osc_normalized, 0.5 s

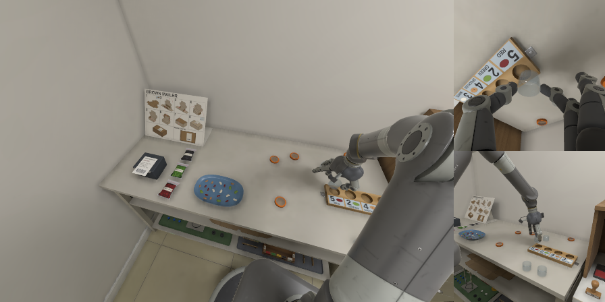R 644 -53 87, 20 -10 -97, 48 88 1, 42, tips 0 -35 176, 30 98 176, 0 31 178, -30 94 176. Base. Camera 10 195 763, 60 33 -73, 48 -88 0

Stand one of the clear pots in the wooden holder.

[-0.038, -0.092, -0.118, -0.005, 0.002, -0.050, 0.64, 0.000, 0.000, 0.000, 0.000, 0.000, 0.000, 0.000, 0.000, 0.000, 0.000, 0.000, 0.000, 0.000, 0.000, 0.000]
